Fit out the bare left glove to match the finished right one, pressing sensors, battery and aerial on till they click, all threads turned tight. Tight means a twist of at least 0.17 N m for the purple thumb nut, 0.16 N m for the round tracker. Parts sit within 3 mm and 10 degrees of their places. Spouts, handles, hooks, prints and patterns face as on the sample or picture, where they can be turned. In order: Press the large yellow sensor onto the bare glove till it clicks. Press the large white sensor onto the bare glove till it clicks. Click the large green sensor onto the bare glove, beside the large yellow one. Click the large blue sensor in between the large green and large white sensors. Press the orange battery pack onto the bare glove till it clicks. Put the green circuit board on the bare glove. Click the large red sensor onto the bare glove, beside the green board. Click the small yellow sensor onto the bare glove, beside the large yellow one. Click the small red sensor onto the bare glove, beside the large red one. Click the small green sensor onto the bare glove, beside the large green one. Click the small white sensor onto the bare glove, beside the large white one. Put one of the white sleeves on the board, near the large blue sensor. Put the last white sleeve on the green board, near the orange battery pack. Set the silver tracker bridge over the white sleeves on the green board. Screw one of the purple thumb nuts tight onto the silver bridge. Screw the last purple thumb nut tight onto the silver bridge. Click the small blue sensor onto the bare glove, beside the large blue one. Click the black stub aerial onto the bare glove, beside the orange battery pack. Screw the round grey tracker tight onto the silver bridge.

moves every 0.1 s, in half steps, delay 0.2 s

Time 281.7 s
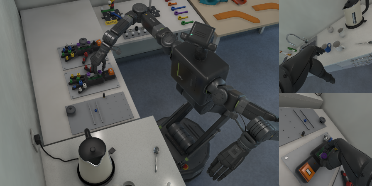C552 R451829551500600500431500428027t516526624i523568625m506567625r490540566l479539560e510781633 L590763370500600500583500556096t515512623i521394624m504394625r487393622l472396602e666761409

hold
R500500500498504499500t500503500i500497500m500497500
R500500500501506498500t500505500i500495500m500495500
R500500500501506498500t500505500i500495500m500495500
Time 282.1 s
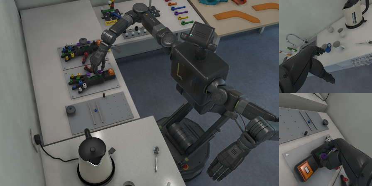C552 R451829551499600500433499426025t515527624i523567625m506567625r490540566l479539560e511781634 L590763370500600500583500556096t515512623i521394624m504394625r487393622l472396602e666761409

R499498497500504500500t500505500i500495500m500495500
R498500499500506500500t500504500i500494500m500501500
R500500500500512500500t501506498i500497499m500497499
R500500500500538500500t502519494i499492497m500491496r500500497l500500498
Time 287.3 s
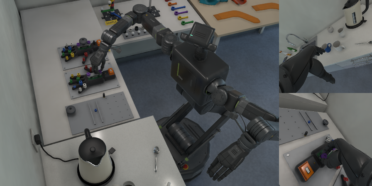C552 R451829551500600500432500427014t513532624i524559625m506562625r491540563l479539556e510783633 L590763370500600500583500556096t515512623i521394624m504394625r487393622l472396602e666761410

R497500501500514500500t506531486i497486494m499482491r499500497l500500498
R497500501502540501500l500500498
R497498501502548501500t506524491i497490496m501488494r500501497l500501498
R496498500500532500500i497489496l500501498
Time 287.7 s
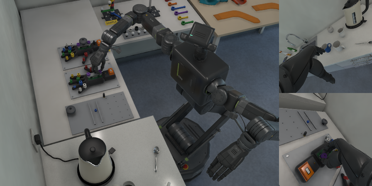C552 R451829551500600500425500434012t512533623i524559625m504560625r490540559l479540554e510783633 L590763370500600500583500556096t515512623i521394624m504394625r487393622l472396602e666761410

Rt509527489i497487495m500485493
Rt510530487i497486495m499483492r499501499l500501499
hold
R497498501500506500500t511530487i497486494r500502499l500501499
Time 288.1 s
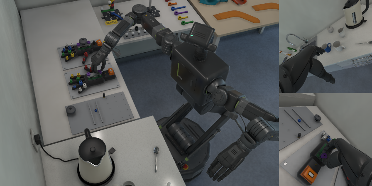C552 R451829551500600500416500445012t511533624i524559625m506561625r490541557l479541552e510783633 L590763370500600500583500556096t515512623i521394624m504394625r487393622l472396602e666761410

R497500501500528500500
R497500501500548500500
R497498501502542501500
Rt512530486r499501500
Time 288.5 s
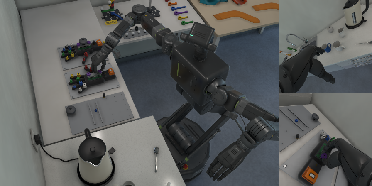C552 R451829551500600499409500459012t511533624i524559625m507561625r490543556l478542551e508783632 L590763370500600500583500556096t515512623i521394624m504394625r487393622l472396602e666761410

hold
R497498503t515531486m498482491
hold
Rt508516495i498493498m500491496
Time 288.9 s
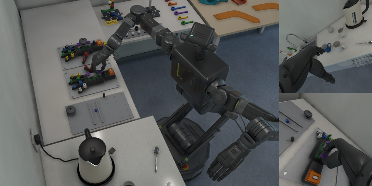C552 R451829550500600500406500467011t510533623i524558624m506561625r490543556l478542551e507783631 L590763370500600500583500556096t515512623i521394624m504394625r487393622l472396602e666761410

R497500503t499500500i500499500m502500500
Rt500499500i500501500m502501500
R497500503t500499500i500502500m501502500
R497490503t501499500i499502500m501502500
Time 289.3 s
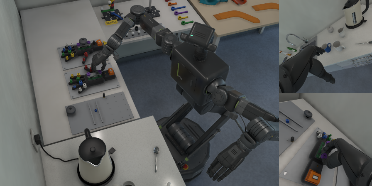C552 R451829550500600500406500467014t508531624i525559625m506562626r490543556l478542551e507783631 L590763369500600500583500556096t515512623i521394624m504394625r487393622l472396602e666761410

R499474502t501498500i499502500m500503500
R500468500t503494500i499506500m500505500r500498503l500499503
R501480498t504495500i499506500r500499503
Rt504497501r500498506l501498506
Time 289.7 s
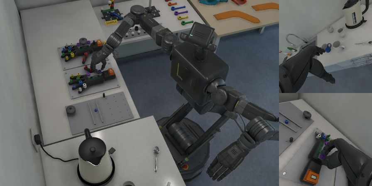C552 R451825551499600500406500467022t510528624i524564625m507566625r490543557l478541551e507783631 L590763370500600500583500556096t515512623i521394624m504394625r487393622l472396602e666761410

Rm499501500r500499504
Rr500500504l500500503
Rt501500500r500500502l500500501
Rt501496501i500506502m500496498r500499501
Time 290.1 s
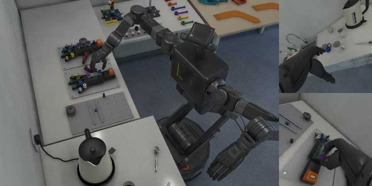C552 R451824551500600500406500467028t514525625i523568625m506569625r490541563l478540557e507783631 L590763370500600500583500556096t515512623i521394624m504394625r487393622l472396602e666761410

Rt501485502i498518503m499483486
Rt500472500i496529500m499476468r500499501l501500501
Rt500469498i494529497m500483459r500500502
Rt500478497i493518496m501494467l500500502
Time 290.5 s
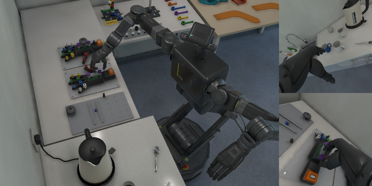C552 R451824551500600500406500467044t515510626i522587628m505550608r490540564l478539558e506783631 L590763370500600500583500556096t515512623i521394624m504394625r487393622l472396602e666761410

Rm501498485l500500501
Ri498502499m501499494
Rm500500497
R498498499t500506501i500498501
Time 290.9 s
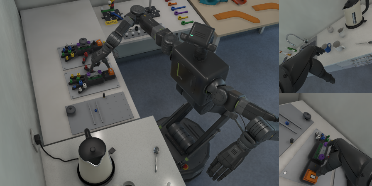C552 R451824551500600500406500467071t515488623i515605624m506543576r490540566l478539559e506783631 L590763370500600500583500556096t515512623i521394624m504394625r487393622l472396602e666761410

R498486499500496500500t500512501i500494501
R498474495498488499500t500515501i500489501
R498468471498476499500t500512500i500487500
R497474445498466499500t500512500i500489500
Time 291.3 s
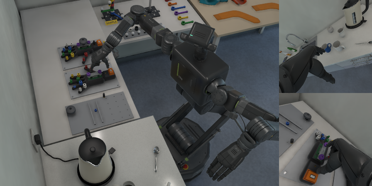C552 R451822550500600500407500464055t515500624i515596626m506544574r490540566l478539559e507782631 L590763370500600500583500556096t515512623i521394624m504394625r487393622l472396602e666761410

R497484424499460502500t500513500i500489500
R495492417499458502500t500513500i500488500
R497498413497458501500t500511500i500489500
R497500413498458499500t500509500i500488500
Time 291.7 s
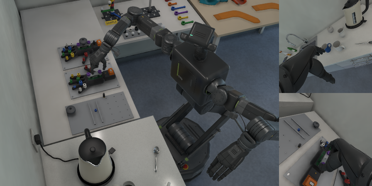C552 R450818538499600499419499442031t515516625i515580626m506544574r490540566l478539559e499783625 L590763370500600500583500556096t515512623i521394624m504394625r487393622l472396602e666761410

R496500415497460501500t500505500i500496500e453498448
R496500415497458501500t501506498i501490498m500500499r500500499e455496444
R497502418497458501500t501500500i500496500m500500501r500500501
R498506416497458501500t500501500i500497500m500500501r500500501
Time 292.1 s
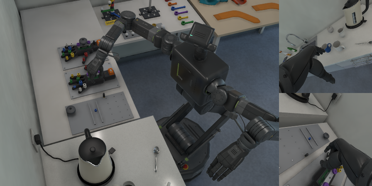C552 R450818520500600498439498421017t515525624i516570625m506543574r490540566l478539559e489783614 L590763370500600500583500556096t515512623i521394624m504394625r487393622l472396602e666761410

R498514416497460501500t501513497i501487497m500500498r500500498l501500499
R497522418497460501500t500501500i500499500m500501500r501500500l501500500
R496532426497460501500t500504499i500496499r501500500
R496542432497458501500t499495502i499507502m500500501r500500501
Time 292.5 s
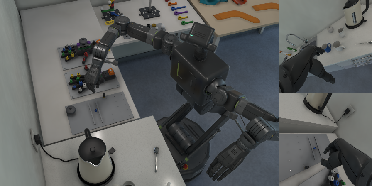C552 R449821503500600497463497407005t516532623i516560624m506543573r490540565l479539559e481785601 L590763369500600500583500556096t515512623i521394624m504394625r487393622l472396602e666761410

R498556444497458501500i499504501
R499566457497458501500
R499566474497460501500
R499558487497460501500e494526470
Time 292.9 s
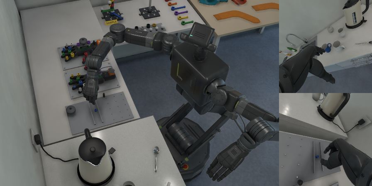C552 R449831491501600496491496400013t515527625i515566625m506544574r490540566l479539559e477790589 L590763369500600500583500556096t515512623i521394624m504394625r487393622l472396602e666761410

R499542497499466502500
R499528502499472502500
R501514503499484502500
hold
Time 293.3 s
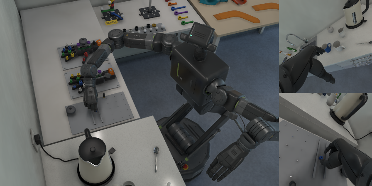C552 R449841489501600495515495401013t515527625i515566626m506544574r490540566l479539559e476795584 L590763369500600500583500556096t515512623i521394624m504394625r487393622l472396602e666761410

hold
hold
R499498502
hold
R499496504
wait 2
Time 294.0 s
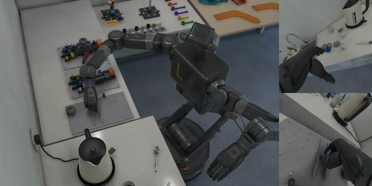C552 R449842489501600495517495402013t515527625i515566626m506544574r490540566l479539559e476795584 L590763369500600500583500556096t515512623i521394624m504394625r487393622l472396602e666761410

hold
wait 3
R499508502
R499516502
R501518503
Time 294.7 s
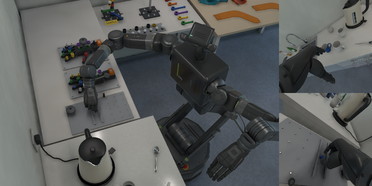C552 R449842490501600495517495402013t515527625i515566626m506544574r490540566l479539559e476795584 L590763369500600500583500556096t515512623i521394624m504394625r487393622l472396602e666761410

R501512503
R501506503
hold
hold
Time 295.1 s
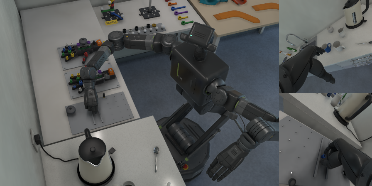C552 R449845490501600495517495402013t515527625i515566626m506544574r490540566l479539559e476797584 L590763369500600500583500556096t515512623i521394624m504394625r487393622l472396602e666761410

hold
Rt500507500i500495500
hold
Rt500506500i500494500
Rt500505500i501494500
Rt500505500i501494500
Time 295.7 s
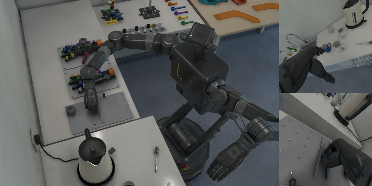C552 R449845490501600495517495402005t515533625i515562626m506543574r490540566l479539559e476797584 L590763369500600500583500556096t515512623i521394624m504394625r487393622l472396602e666761410

Rt500503499i500496499
Rt501508497i501493497m500500498r500500498l500500499
Rt501512495i502489495m500500497r500500497l500500497
R499492502m500500497r500500497
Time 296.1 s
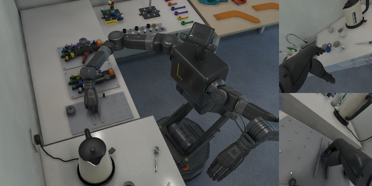C552 R449845490501600495517495402002t515534625i516559626m506543574r490540566l479539559e476797584 L590763369500600500583500556096t515512623i521394624m504394625r487393622l472396602e666761410

R499480502500502500500t501512496i502488496m500500497r500500497l501500497
R493462508500508500500m500500497r500500497
R481446523500514500500m500500497r500500497l500501498
R462442543498518499500m500500497r500500497l500500498
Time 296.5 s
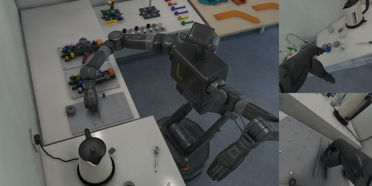C552 R449842490501600495517495401001t515535624i516559625m506544570r490540562l479539556e476795584 L590763369500600500583500556096t515512623i521394624m504394625r487393622l472396602e666761410

R444454564498518499500
R431472581500518500500t502512496m500500497r500501497l500501498e512482541
R425486585500518500500e512484537
R424494589500518500500m500500497l500501498
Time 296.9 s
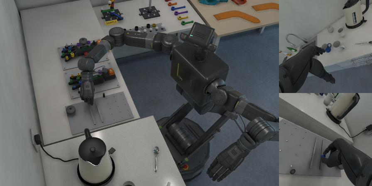C552 R441833499500600494505494400001t515535624i516559625m506544567r491540559l479540553e478791591 L590763369500600500583500556096t515512623i521394624m504394625r487393622l472396602e666761410

R427498586500518500500t502512497m500501498r499501499l500501499
R428498584502520501500
R432500577502518501500
R440504567500518500500t502512496r500502499
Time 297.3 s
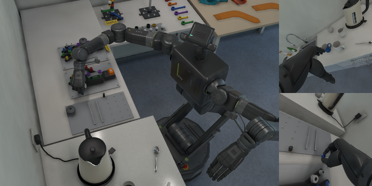C552 R426832516500600494492494400002t515535624i516559625m506545563r490541557l478542551e480790597 L590763369500600500583500556096t515512623i521394624m504394625r487393622l472396602e666761410

R452508554500518500500
R466512539500518500500
R483516521500514500500
R495514507500510500500
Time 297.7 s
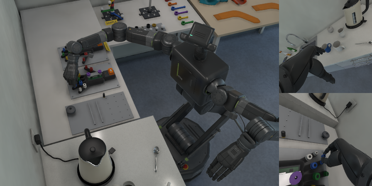C552 R415833528499600495480495402002t515535624i516559625m506545563r490543556l478542551e480791598 L590763370500600500583500556096t515512623i521394624m504394625r487393622l472396602e666761410

hold
R500500500
hold
hold
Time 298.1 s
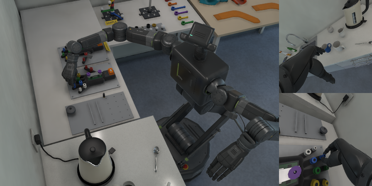C552 R413835530499600495474495404002t515535624i516559625m506545563r490543556l478542551e481791599 L590763370500600500583500556096t515512623i521394624m504394625r487393622l472396602e666761410

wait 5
R501498498
hold
hold
hold
hold
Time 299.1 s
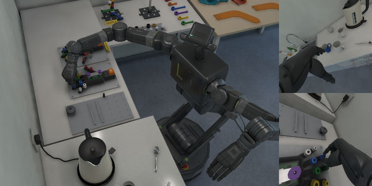C552 R413835529499600495474495404002t515535624i516559625m506545563r490543556l478542551e481791599 L590763370500600500583500556096t515512623i521394624m504394625r487393622l472396602e666761410

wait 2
R501504503
R503508503
R502512505
R501512503
hold
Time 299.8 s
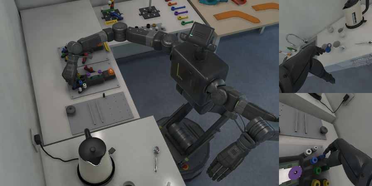C552 R414837530499600495474495403002t515535624i516559625m506545563r490543556l478542551e481792599 L590763370500600500583500556096t515512623i521394624m504394625r487393622l472396602e666761410

hold
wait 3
Rt502506498i501494498
R500498500t500499500i500499500
R500494500i500501500e499490502
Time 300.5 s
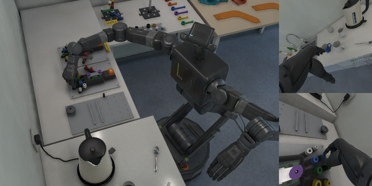C552 R414838530499600495474495404002t515535624i516559625m506545563r490543556l478542551e481792599 L590763370500600500583500556096t515512623i521394624m504394625r487393622l472396602e666761410

R500490500t500499500i500502500
R499486502t500499500i500502500
R498482499t500498500i499503500
Rt500497500i499503500
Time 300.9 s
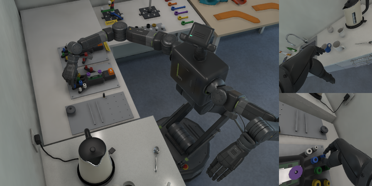C552 R414836530499600495474495403005t515533624i516561626m506545563r490543556l478542551e481791599 L590763370500600500583500556096t515512623i521394624m504394625r487393622l472396602e666761410

Rt500497500m500498503r500498504l501498502
Rm500499504r500499503l500499503
Rm500499507r500498506l500498506
Rm500500506r500500504
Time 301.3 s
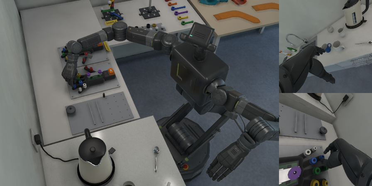C552 R413835530499600495474495404009t515530624i515564626m506543566r490542559l479540553e481790599 L590763370500600500583500556096t515512623i521394624m504394625r487393622l472396602e666761410

Rt500506500i500494500m500500507r500499506l501499505
Rt500505500
Rt500505500i501493500
Rt500505500i501493500
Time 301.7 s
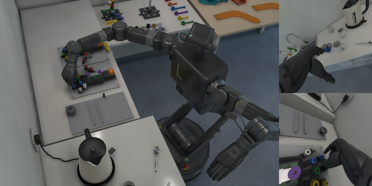C552 R413835530499600495474495404003t515534625i515560626m507543574r490540565l479539559e481790599 L590763370500600500583500556096t515512623i521394624m504394625r487393622l472396602e666761410

Rt500505500i501494500
Rt500505500i501494499
R499502502t500505500i500496499
R499510502t501504499i501495499
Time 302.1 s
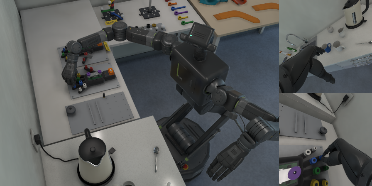C552 R413835530499600495474495404000t515538625i516553626m507543574r490540566l479539560e481790599 L590763370500600500583500556096t515512623i521394624m504394625r487393622l472396602e666761410

R500518500t501508497i502491497m500500498r500500498l500500498
R502528501t501512495i502487495m500500497r500500497
R502534501t501513495i502487495m500500497r500500497l501500497
R501540503m500500497r500500497
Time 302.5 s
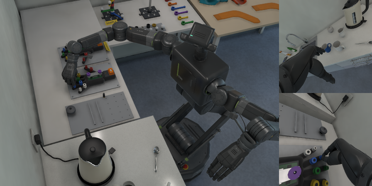C552 R413835529498600494474494404000t515539624i517550625m507543573r490540564l479539558e481791599 L590763370500600500583500556096t515512623i521394624m504394625r487393622l472396602e666761410

R499542502m500500497r500500497l501501497
R499542502m500500497r500500497
hold
Rm500500497r500501497l500500498
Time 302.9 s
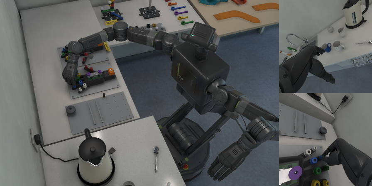C552 R413836530498600493474493404000t515540624i517550625m507543569r490540560l479540555e481792599 L591763370500600500583500556096t515512623i521394624m504394625r487393622l472396602e665761410

R499536502
R499526502m500500497l500500498
R499514502m500500497r499501498l500501498
R499504502
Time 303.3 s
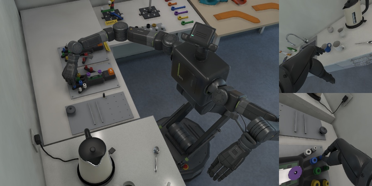C552 R413836530498600494474493404000t515540624i517550625m507544566r490541558l479540553e481791599 L590763370500600500583500556096t515512623i521394624m504394625r487393622l472396602e665761410

R502498501
Rm500501499r500501499l500501499
hold
Rm500501499
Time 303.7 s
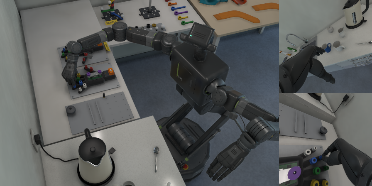C552 R413835530499600495474495403000t514540624i517550625m507544563r490542556l478542551e481791599 L590763370500600500583500556096t515512623i521394624m504394625r487393622l472396602e666761410

R499500502r500501500
hold
Rt501509497i501491496
Rt501507498i500493497m500500501r500500501l500500501
Rt501503499i500498499m500499504r500498502l501499503
Rt501495500i499507500m500498507r500499503
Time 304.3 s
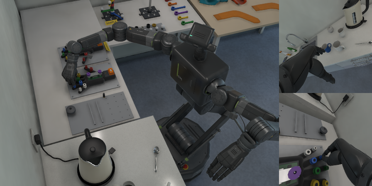C552 R413835530499600495474495404000t514540624i517550625m507545563r490543556l478542551e481791599 L590763369500600500583500556096t515512623i521394624m504394625r487393622l472396602e666761410

R500498500t500490500i498513500m500499508r500498508l500499504
Rt500490500m500498505l500499503
Ri499508500m500499503
Rm500500502r500500502l500500502
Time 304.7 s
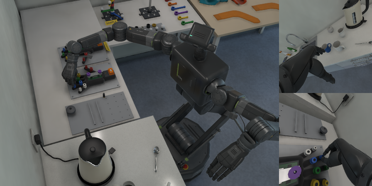C552 R413835530499600495474495404005t515532624i515561625m507543571r490540563l478540555e481791599 L590763370500600500583500556096t515512623i521394624m504394625r487393622l472396602e666761410

Rr500500502l500500502
Rm500501501
R502504501m500501501l500500502
R502508501
R502512501l501500501
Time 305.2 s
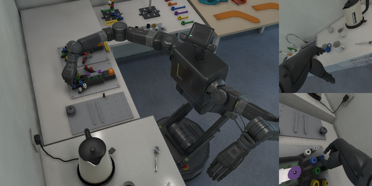C552 R413835530499600495474495404009t515529624i515564625m507543574r490540566l478540558e481791599 L590763370500600500583500556096t515512623i521394624m504394625r487393622l472396602e666761410

R502512501l501499501
hold
R499502502
hold
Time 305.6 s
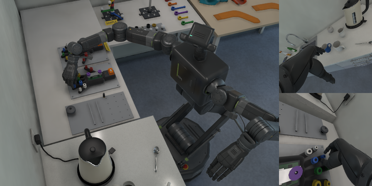C552 R414838530499600495474495403010t515529624i515565625m507543574r490540566l479539560e481792599 L590763370500600500583500556096t515512623i521394624m504394625r487393622l472396602e666761410

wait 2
Rt500504500i500497500
hold
Ri500496500
Rt500503500i500496500
